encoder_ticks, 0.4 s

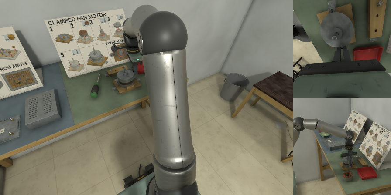R joints 16 27 2 87 -1 66 85, 572 -134 68, 0 0 -100, 99 -15 0, 8. Torso joints 329. Base. Camera 2 112 539, 59 -33 -74, -48 -88 0
2228,2351,2075,3039,2034,2803,3019,8,329,0,0,2048

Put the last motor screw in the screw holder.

2251,2351,2107,3036,2018,2804,2852,0,329,0,0,2048
